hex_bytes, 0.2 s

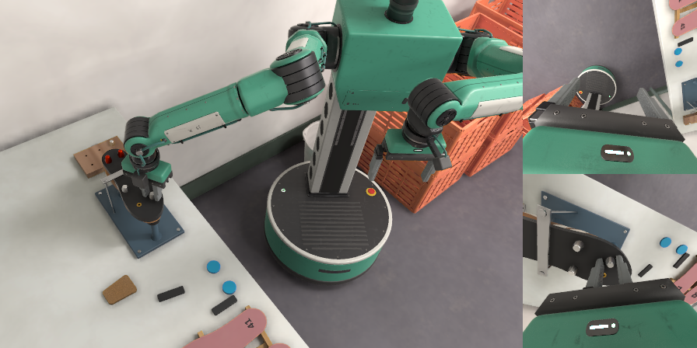R -216 949 708, 0 100 0, 94 -1 -35, 24. L 356 739 631, 0 100 0, -100 0 -4, 110. Base. Camera 1125, 6 77 64, 100 -7 0

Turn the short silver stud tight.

8018017F97FC8012B7C75800800800800800800000800800800
